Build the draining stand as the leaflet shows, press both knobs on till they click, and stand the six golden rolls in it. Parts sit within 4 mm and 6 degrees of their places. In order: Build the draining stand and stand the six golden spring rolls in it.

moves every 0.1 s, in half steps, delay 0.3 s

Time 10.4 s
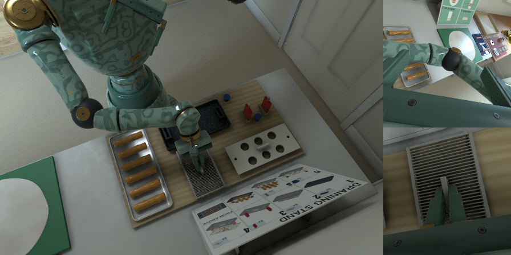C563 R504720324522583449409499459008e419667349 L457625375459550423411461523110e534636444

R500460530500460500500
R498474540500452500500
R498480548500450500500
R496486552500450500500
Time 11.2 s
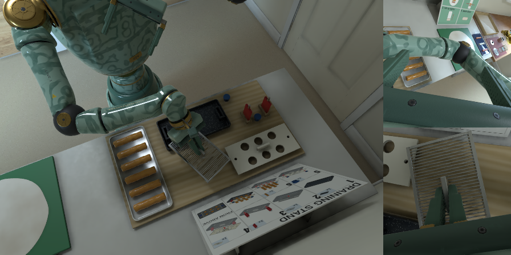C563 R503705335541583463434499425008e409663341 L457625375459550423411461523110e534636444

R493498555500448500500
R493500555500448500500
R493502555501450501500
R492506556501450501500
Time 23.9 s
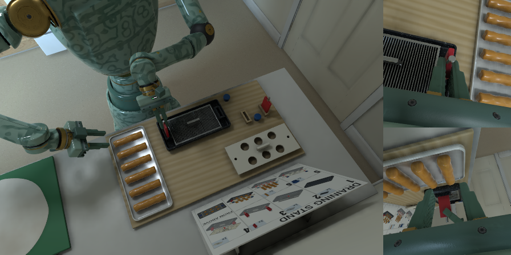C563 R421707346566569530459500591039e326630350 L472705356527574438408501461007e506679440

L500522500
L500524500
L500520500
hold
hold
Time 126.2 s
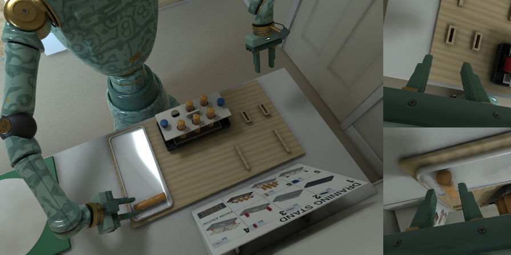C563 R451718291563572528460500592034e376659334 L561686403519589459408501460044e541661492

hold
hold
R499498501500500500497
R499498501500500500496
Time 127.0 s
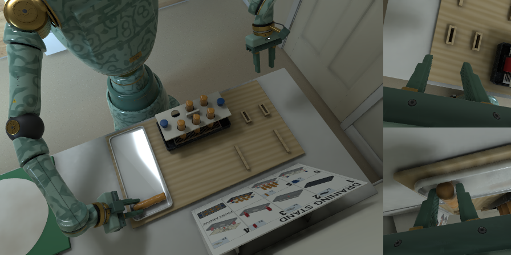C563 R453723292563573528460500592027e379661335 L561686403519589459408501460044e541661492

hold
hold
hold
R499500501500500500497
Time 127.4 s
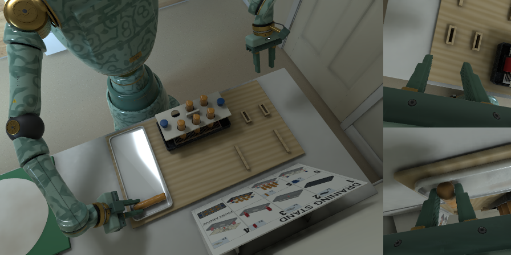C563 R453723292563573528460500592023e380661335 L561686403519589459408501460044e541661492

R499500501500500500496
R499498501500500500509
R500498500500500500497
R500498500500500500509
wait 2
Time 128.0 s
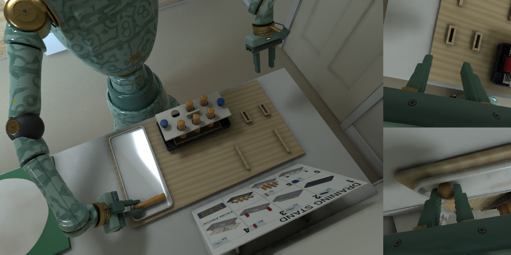C563 R453723292563573528460500592021e379661335 L561686403519589459408501460044e541661492

R500482503496498498500
R500464506490492501500
R503446519479482503500
R510436534467472505500
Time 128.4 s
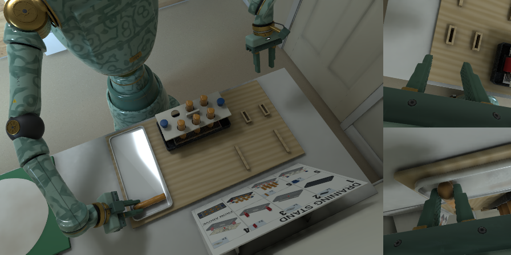C563 R453723292563573528460500591021e380661335 L561686403519589459408501460044e541661492

R513432547462466505500
R516436553462464505500e464460493
R518440556463466507500
R520444558461466508500
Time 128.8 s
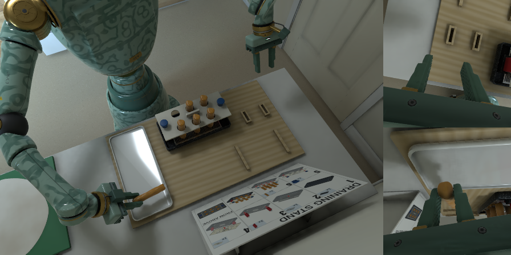C563 R455710298556580521444518581021e368654333 L561686403519589459408501460044e541661493

R520446558461466508500
R521446559461466508500
R521448562463466507500
R522450563463464507500
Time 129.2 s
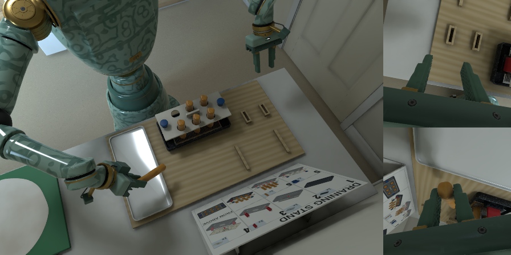C563 R458699309549587512427533560021e364649332 L561686403519589459408501460044e541661493

R522452563462466505500
R524454565460466507500
R525456566461466508500
R526456565461466508500
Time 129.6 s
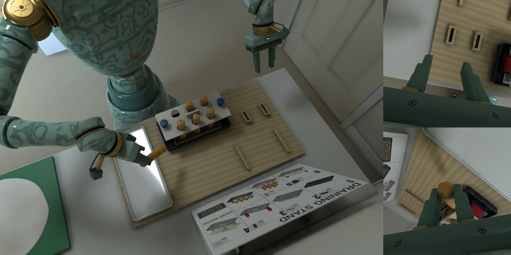C563 R462688321543590498414542529021e365644331 L561686403519589459408501460044e541661492

R526458568463466507500
R526460568463466507500
R528464569463466507500
R529466571460466507500
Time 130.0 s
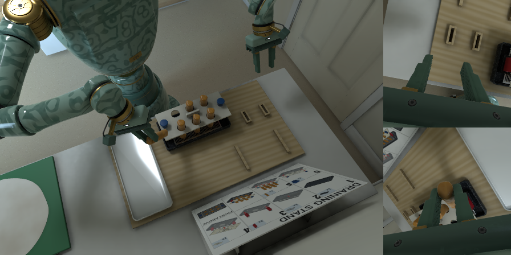C563 R468678337542589480409540490021e375640329 L561686403519589459408501460044e541661492

R529470574460468507500
R530476575460468507500
R532490577463466507500
R529504574463466507500
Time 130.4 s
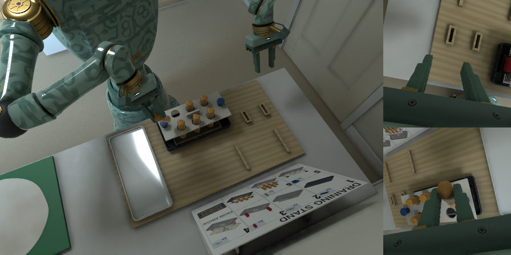C563 R473671349544584467413530461021e386636328 L561686403519589459408501460044e541661492

R523526558466470507500
R516540539470474506500
R509540522477480505500
R502528509486486502500
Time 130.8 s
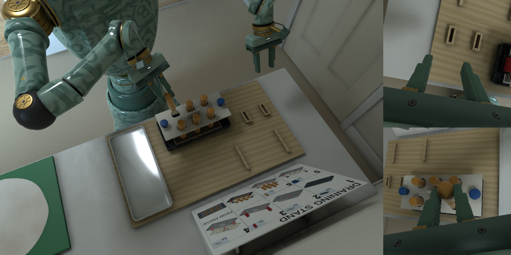C563 R480670365550575456425512435021e404632332 L561686403519589459408501460044e541661492

R500514503493492501500
R499504501
hold
hold
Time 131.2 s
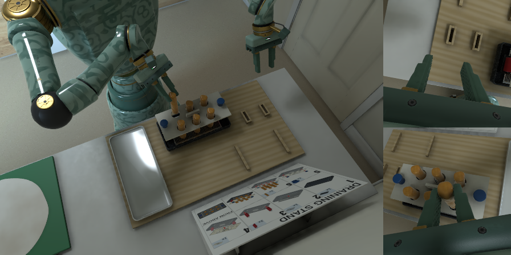C563 R481678368554569452434499425021e411637334 L561686403519589459408501460044e541661492

hold
R497512500
R499530499
R500554500499500499500
R499568501
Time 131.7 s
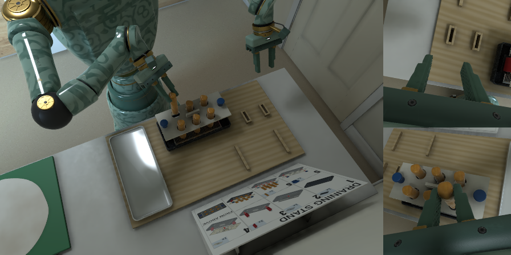C563 R481679369554569452434499425021e411638334 L561686403519589459408501460044e541661493

R499570501
R499560501
R499542501
R499526501
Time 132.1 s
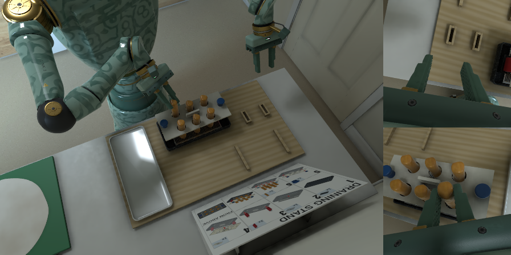C563 R481692368554569452434499425021e409647336 L561686403519589459408501460044e541661493

R499512501
hold
hold
hold
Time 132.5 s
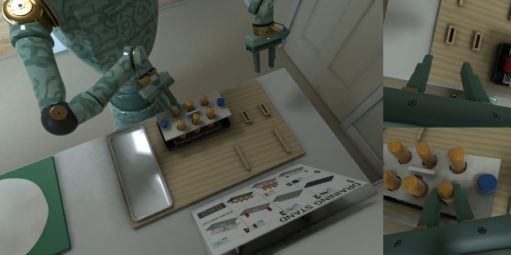C563 R481698369554569452434499425021e409651337 L561686403519589459408501460044e541661493

R500500500500500500517
hold
hold
hold
hold
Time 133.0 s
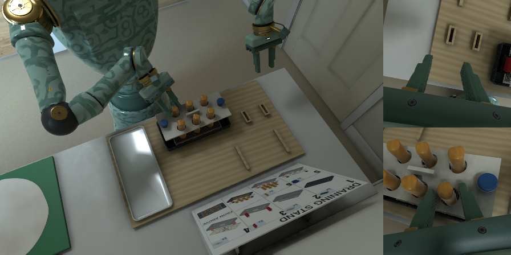C563 R481699369554569452434499425038e409651337 L561686403519589459408501460044e541661493

hold
R494484505
R488468508
R484454506
R483446494
R486442464
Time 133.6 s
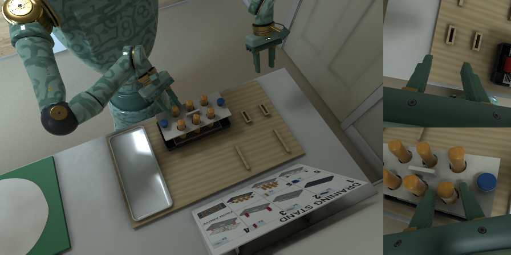C563 R481696369554569452434499425038e409651336 L561686403519589459408501460044e541661493

R489444434
R490450415
R491454406
R492462413
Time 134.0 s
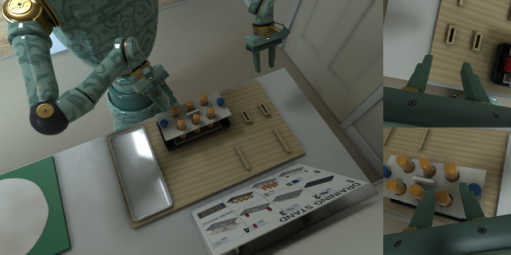C563 R478686365554569452434499425038e406645334 L561686403519589459408501460044e541661493

R492470429
R492480453
R493486471
R496492487
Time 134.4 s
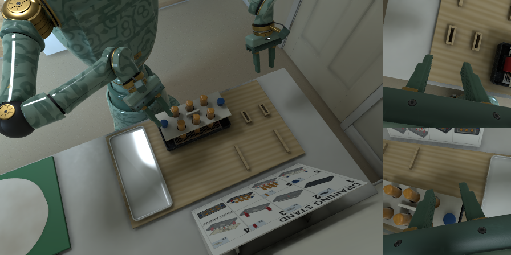C563 R476677347554569452434499425038e390637329 L561686403519589459408501460044e541661493

hold
R500500500
hold
hold
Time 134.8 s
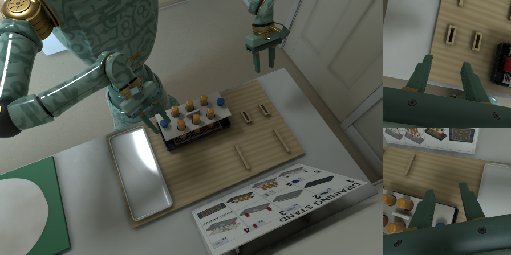C563 R475675341554569452434499425038e384635328 L561686403519589459408501460044e541661493

hold
hold
hold
hold
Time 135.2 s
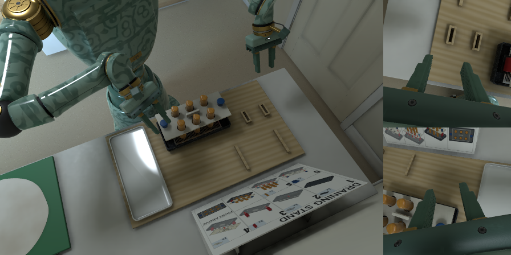C563 R475675341554569452434499425038e384636328 L561686403519589459408501460044e541661493

hold
hold
hold
hold
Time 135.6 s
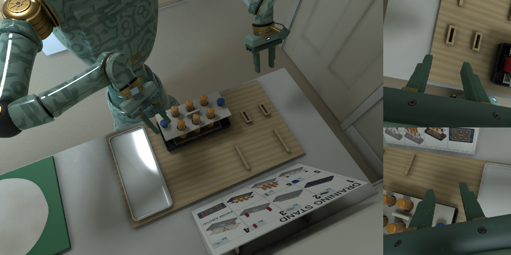C563 R475675341554569452434499425038e384636328 L561686403519589459408501460044e541661493

done
